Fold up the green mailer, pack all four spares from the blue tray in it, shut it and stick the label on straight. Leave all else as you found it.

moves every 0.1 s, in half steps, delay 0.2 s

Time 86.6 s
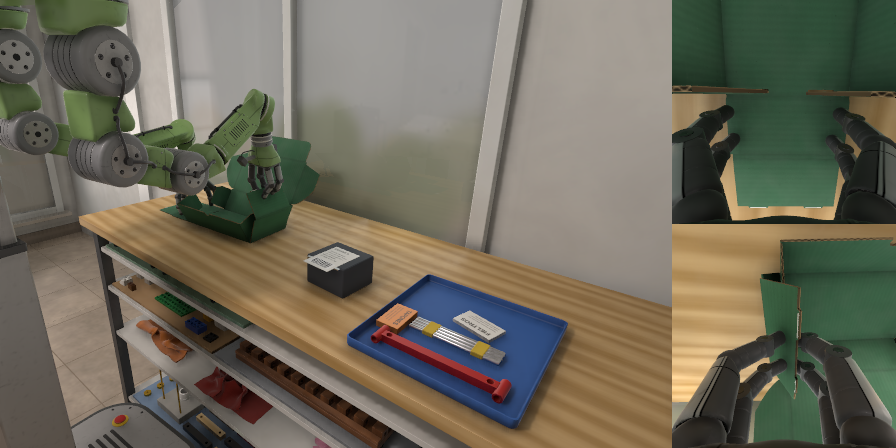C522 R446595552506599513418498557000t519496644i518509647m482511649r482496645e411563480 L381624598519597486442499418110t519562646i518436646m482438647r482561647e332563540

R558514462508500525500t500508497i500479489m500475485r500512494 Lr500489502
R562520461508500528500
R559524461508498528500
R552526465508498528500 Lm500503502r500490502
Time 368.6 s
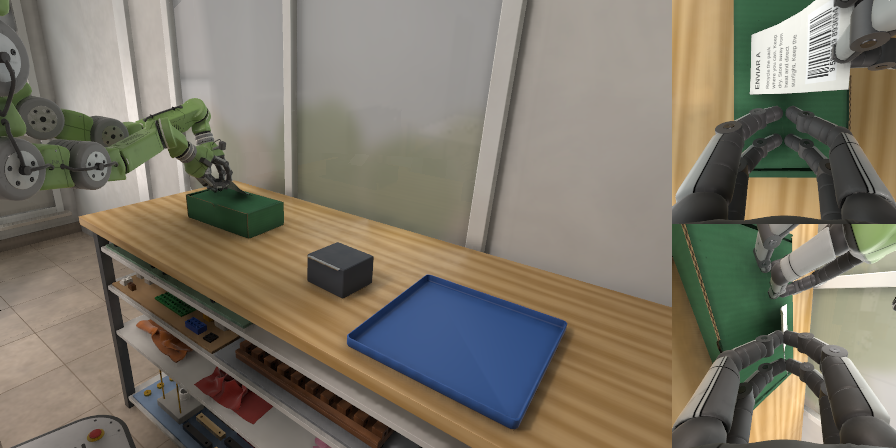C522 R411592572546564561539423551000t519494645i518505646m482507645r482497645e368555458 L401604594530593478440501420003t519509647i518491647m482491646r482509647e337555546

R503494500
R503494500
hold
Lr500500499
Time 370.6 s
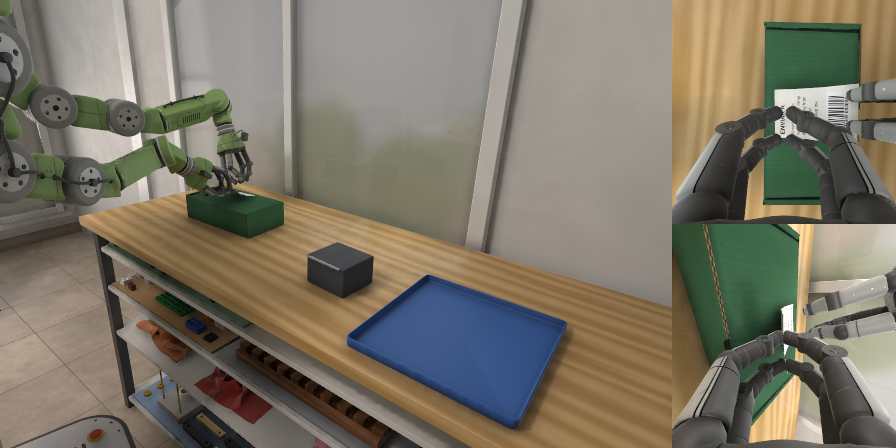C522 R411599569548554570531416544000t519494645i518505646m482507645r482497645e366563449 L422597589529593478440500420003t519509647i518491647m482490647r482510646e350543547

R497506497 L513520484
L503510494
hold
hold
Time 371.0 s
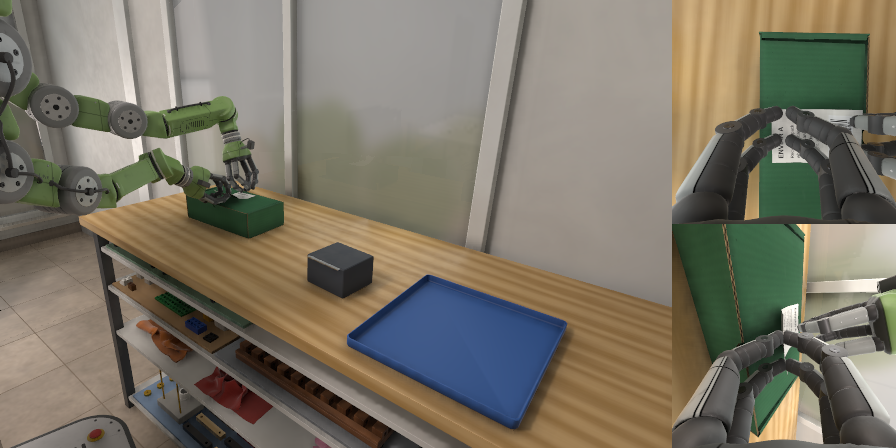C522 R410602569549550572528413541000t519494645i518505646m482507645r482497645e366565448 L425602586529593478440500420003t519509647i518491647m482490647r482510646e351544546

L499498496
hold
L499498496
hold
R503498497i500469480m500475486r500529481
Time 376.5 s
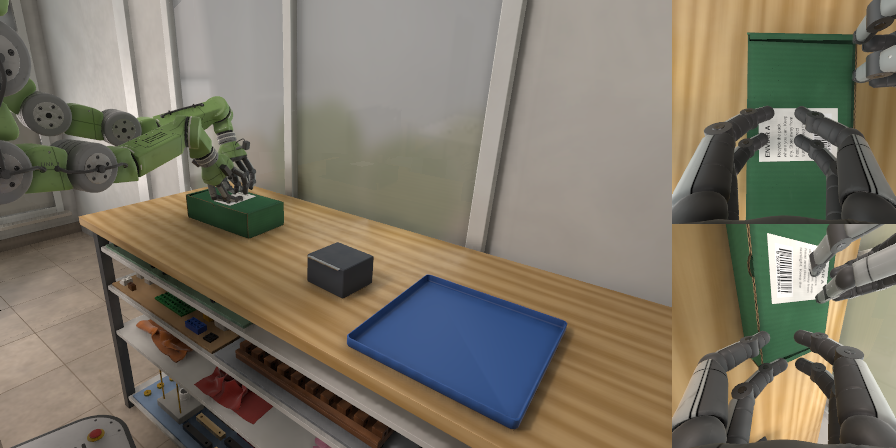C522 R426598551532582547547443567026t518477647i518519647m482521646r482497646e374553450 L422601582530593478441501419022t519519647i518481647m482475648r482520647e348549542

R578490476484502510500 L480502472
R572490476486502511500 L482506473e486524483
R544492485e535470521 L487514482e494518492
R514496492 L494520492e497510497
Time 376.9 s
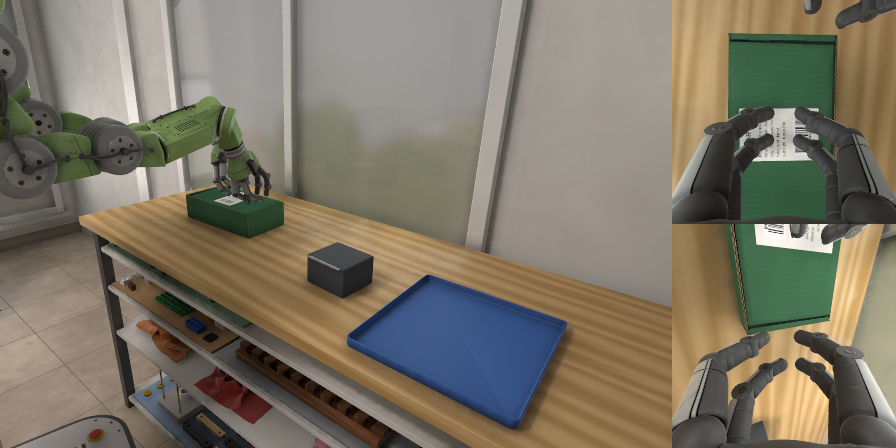C522 R443596546525590536552456573026t518477647i518519647m482521646r482497646e384546457 L418601576530593478441501419022t519519647i518481647m482480647r482519646e344555537

R500498497499500499500 L497520497e501504501
L497520497e501506501
R499498499 L497518497e501504501
Le501502501
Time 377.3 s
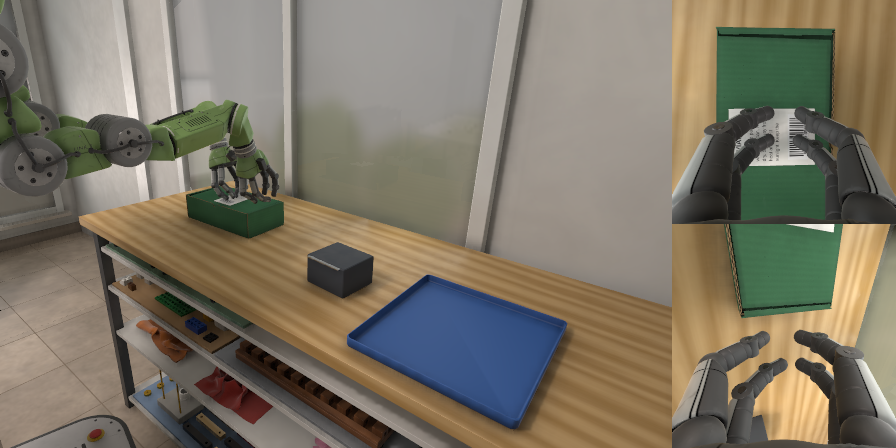C522 R446596545523591533553460575026t518477647i518519647m482521646r482497646e389542460 L417605575531593479441501420022t519519647i518481647m482481646r482519646e343558536

hold
hold
hold
hold
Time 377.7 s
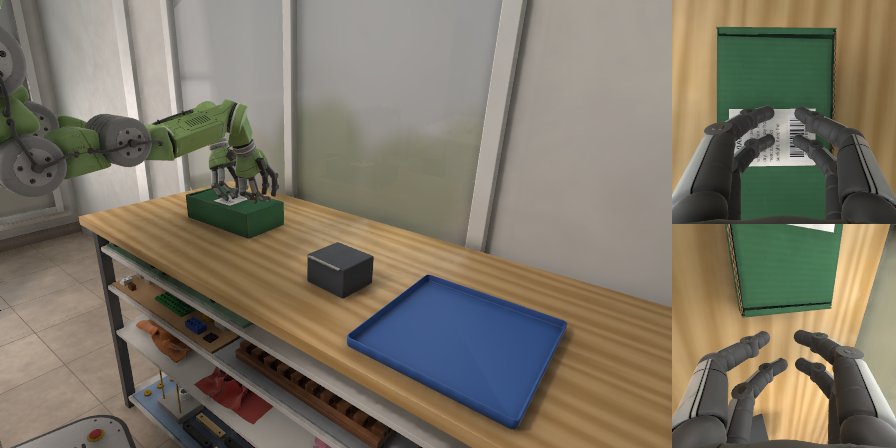C522 R446596545523591533553460575026t518477647i518519647m482521646r482497646e389542460 L418605575531593479441502420022t519519647i518481647m482482646r482519646e343558536

R508490497501498507500t500498500i500505500m500503501r500479501 L489482500t500505500i500494500m500492502r500505501
R518480496503496514500t500493500i500511500m500509501r500473501 L479450507t500511500i500489500m500485502r500512501
R523474494503496517500t500488500i500515500m500514500r500472500e535486507 L465428521497500497500t500515500i500484500m500482500r500516500
R521474490504496516500e535490507 L448434530i500488500m500489500e490480513
R520474489504494516500e537488509 L438440537497500497500m500495499e477480525
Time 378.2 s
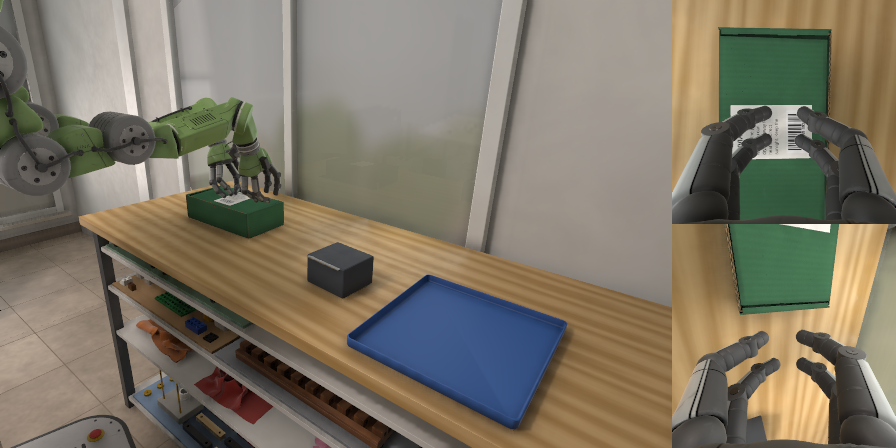C522 R449593545517592534554462575038t518472647i518526647m482526647r482477647e393540461 L415598577530593478441501420037t519527647i518474647m482472648r482527647e341555537

R521474490503494517500e541484510 L435444539r500502500e477478528
R523476492503496517500e527490510 L435446539499500499500e476470527
R521480493503496517500r500499500e538480510 L442452535499500499500e487482516
R514486494503496511500 L463468523
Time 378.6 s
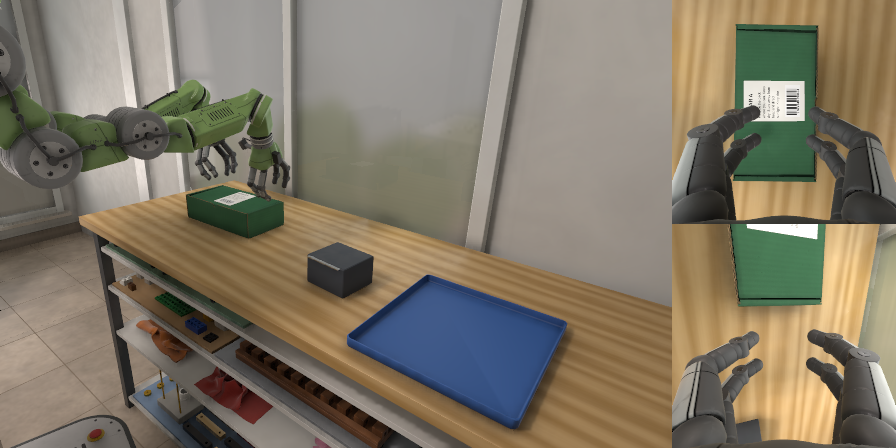C522 R453589543506593537555466576054t518465647i518535647m482535646r482465647e398538462 L404588583532592477441501419054t519535647i518465647m482464647r482536647e337552541

hold
hold
hold
R497498497
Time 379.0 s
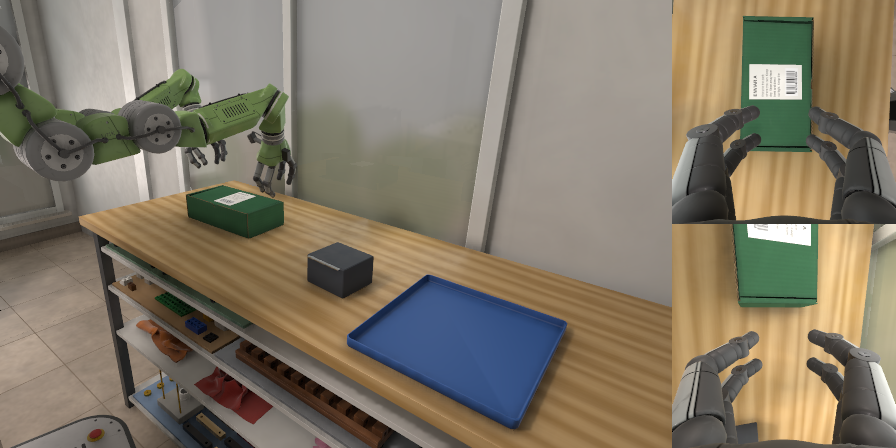C522 R456586543498592538556469577054t518465647i518535647m482535646r482465647e404535462 L396581589533591476441500419055t519535647i518465647m482464647r482536647e334550544

hold
R497498497
R496498496
hold
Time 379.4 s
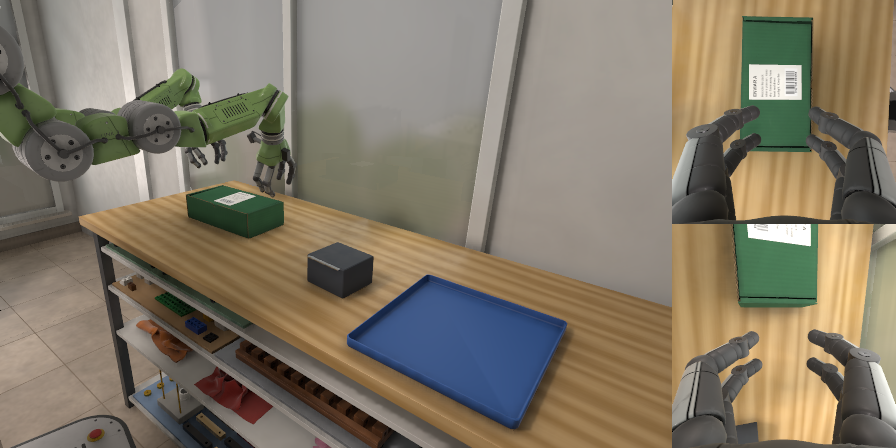C522 R455586543498592538556469577054t518465647i518535647m482535646r482465647e403535462 L396581589533592476441500419055t519535647i518465647m482464647r482536647e334549544

hold
hold
hold
hold
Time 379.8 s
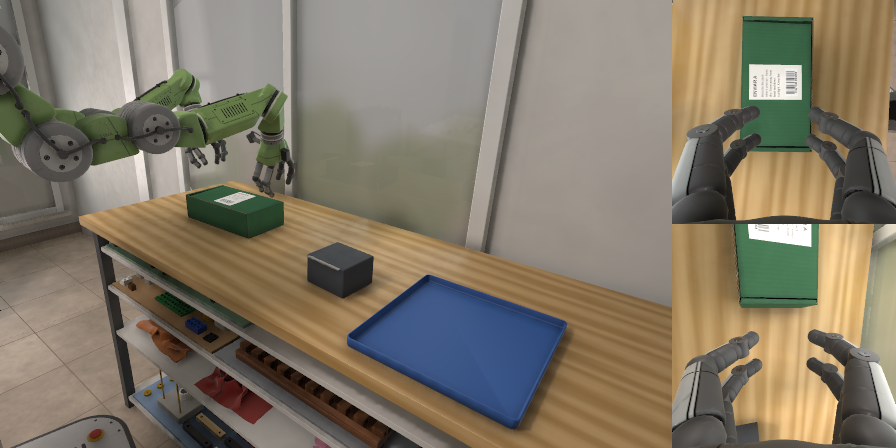C522 R455586542498592538556469577054t518465647i518535647m482535646r482465647e403536462 L396581589533592476441500419055t519535647i518465647m482464647r482536647e334549544

hold
hold
hold
hold
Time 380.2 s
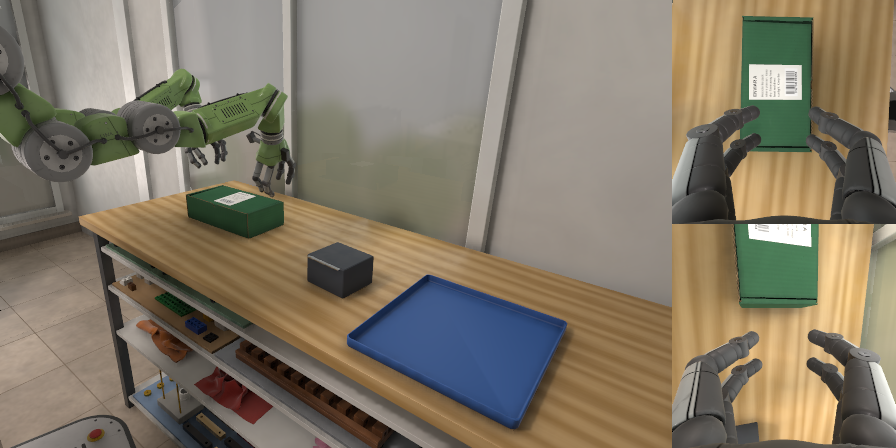C522 R455586542498592538556469577054t518465647i518535647m482535646r482465647e403536462 L396581589533592476441500419055t519535647i518465647m482464647r482536647e334549544

hold
hold
hold
hold
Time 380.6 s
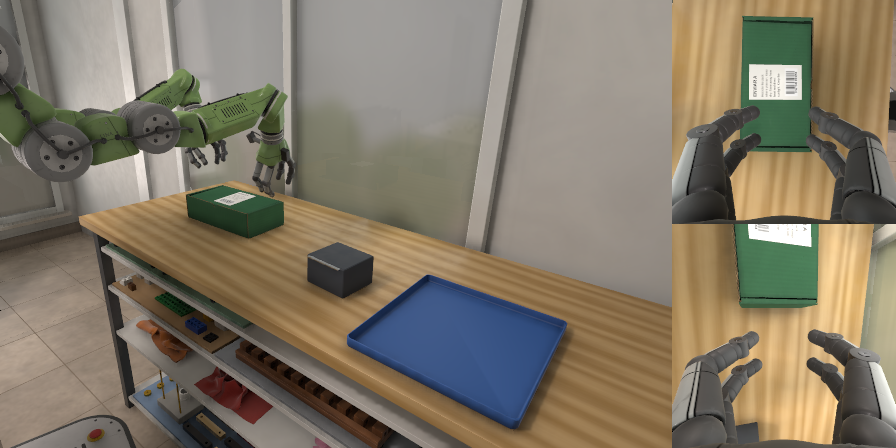C522 R455586542498592538556469577054t518465647i518535647m482535646r482465647e403536462 L396581589533592476441500419055t519535647i518465647m482464647r482536647e334549544

done
